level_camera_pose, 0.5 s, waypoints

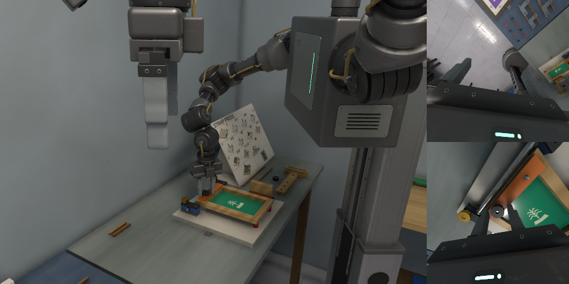R -17 619 1109, 0 100 0, 93 0 37, 39. L -55 116 378, 0 100 0, -2 0 100, 110. Base. Camera 703, 1 36 93, 100 -2 0
R496655527500600500593500537039 L486529344500600500498500600110 B500500500

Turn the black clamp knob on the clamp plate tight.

R496655527500600500502500600039
